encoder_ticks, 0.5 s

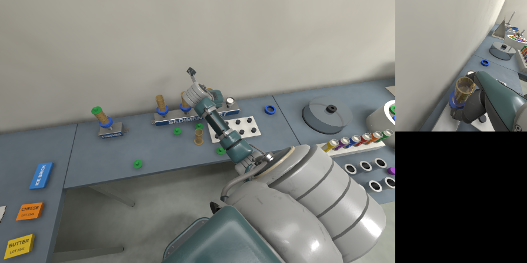R joints 10 22 3 95 -20 -94 109, 511 -435 96, 41 -12 -90, -32 -95 -2, 46, tips 16 12 124, 24 73 125, 6 74 125, -10 41 58, -22 41 53. Torso joints 762. Base. Head -38 58. Camera 108 -47 709, 42 -33 -85, -62 -78 0
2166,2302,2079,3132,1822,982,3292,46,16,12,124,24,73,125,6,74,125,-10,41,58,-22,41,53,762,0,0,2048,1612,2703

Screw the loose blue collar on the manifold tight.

2310,2213,2094,2966,1673,813,3483,31,16,30,122,23,66,123,6,65,123,-10,42,56,-22,42,51,762,0,0,2048,1613,2702
